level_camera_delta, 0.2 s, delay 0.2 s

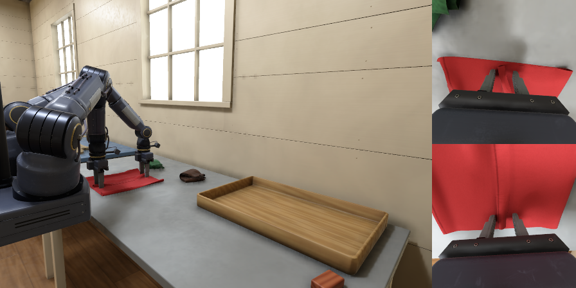R -527 393 1118, 0 100 0, 72 0 -70, 38. L -368 392 1296, 0 100 -1, 72 -1 -70, 38. Base. Camera 1208, 0 17 99, 100 -3 0

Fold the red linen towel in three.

R492500508500500500482 L493501506501500501462 B500500500
